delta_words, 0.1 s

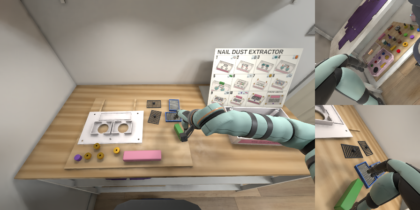R 99 436 264, 0 100 0, -34 0 94, 81, tips 12 -9 104, 18 87 105, 4 88 105. L -331 840 -105, 0 100 0, 0 0 -100, 81, tips 13 10 103, 18 -89 104, 3 -89 105. Base. Head 0 38. Camera 1309, 0 75 66, 100 0 0

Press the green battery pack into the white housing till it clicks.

R left 1 down 1 near 4 tipaway 0t500500500i500500500m500500500 L right 0 tipaway 0 B500500500
